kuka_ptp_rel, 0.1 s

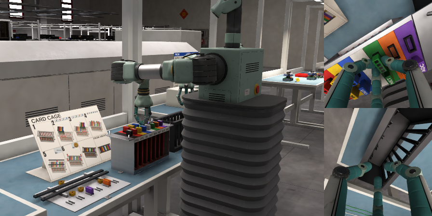R joints 108 63 -119 103 -111 89 -169, 466 -391 250, 1 1 -100, 100 -1 1, 30, tips 0 -23 147, 20 12 146, -20 11 147. L joints 86 10 -99 87 -122 94 -41, 495 -20 195, 0 -3 -100, -1 -100 3, 7, tips 0 15 146, 4 -9 143, -5 -8 144. Torso joints 450. Base. Camera -562 1376 627, 55 -81 -20, -83 -56 2

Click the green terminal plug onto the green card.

R: PTP_REL {A1 -0.09, A2 -0.12, A3 0.01, A4 -0.25, A5 0.10, A6 -0.04, A7 -0.13}
R: GRIP(30.2)
L: PTP_REL {A1 -0.46, A2 -0.03, A3 -0.20, A4 -0.26, A5 -0.19, A6 -0.38, A7 0.02}
L: GRIP(49.3)
